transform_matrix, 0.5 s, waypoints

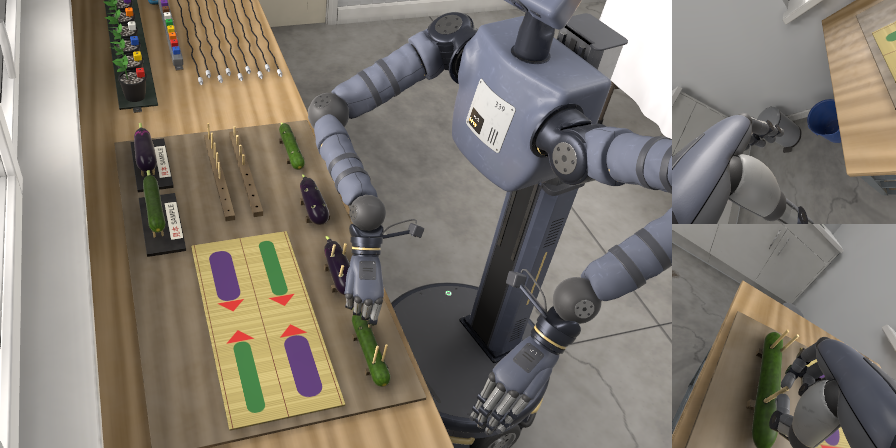R 479 170 834, 5 9 -99, 45 89 11, 2, tips 18 34 106, 19 56 108, 7 45 63, -10 42 56, -22 42 51. L 430 510 973, 0 0 -100, -97 -22 0, 96, tips 15 12 123, 21 -106 124, 4 -106 125, -13 -107 122, -28 -104 102. Base. Camera 1068 981 2042, -37 -62 -69, -88 46 6
right matrix: -0.892 0.448 0.051 0.479 0.451 0.888 0.092 0.170 -0.004 0.105 -0.994 0.834; gripper: 0.002; thumb: 0.018 0.034 0.106; index: 0.019 0.056 0.108; middle: 0.007 0.045 0.063; ring: -0.010 0.042 0.056; little: -0.022 0.042 0.051
left matrix: 0.223 -0.975 0.000 0.430 -0.975 -0.223 0.003 0.510 -0.002 -0.001 -1.000 0.973; gripper: 0.096; thumb: 0.015 0.012 0.123; index: 0.021 -0.106 0.124; middle: 0.004 -0.106 0.125; ring: -0.013 -0.107 0.122; little: -0.028 -0.104 0.102
base: 0.000 0.000 0.000

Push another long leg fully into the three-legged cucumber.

right matrix: -0.859 0.509 0.057 0.484 0.512 0.854 0.092 0.132 -0.002 0.108 -0.994 0.858; gripper: 0.006; thumb: 0.018 0.032 0.106; index: 0.018 0.062 0.108; middle: 0.007 0.044 0.072; ring: -0.010 0.040 0.065; little: -0.021 0.039 0.058
left matrix: 0.223 -0.975 0.001 0.430 -0.975 -0.223 0.003 0.510 -0.003 -0.001 -1.000 0.973
